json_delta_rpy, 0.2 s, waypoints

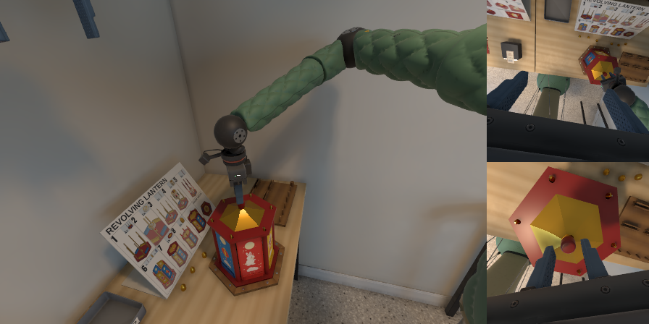R 617 -324 293, 1 0 -100, 54 -84 0, 38. L 737 -65 747, 0 0 -100, 0 -100 0, 110. Base. Camera 350 162 710, 39 -79 -48, -92 -39 -9

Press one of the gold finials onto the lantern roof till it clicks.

{"right": {"position": {"x": 15.5, "y": 4.1, "z": 1.0}, "rotation": {"roll": 0.1, "pitch": 0.1, "yaw": -7.0}}, "left": {"position": {"x": 0.8, "y": 0.1, "z": -0.5}, "rotation": {"roll": 0.1, "pitch": 0.1, "yaw": 0.0}}}
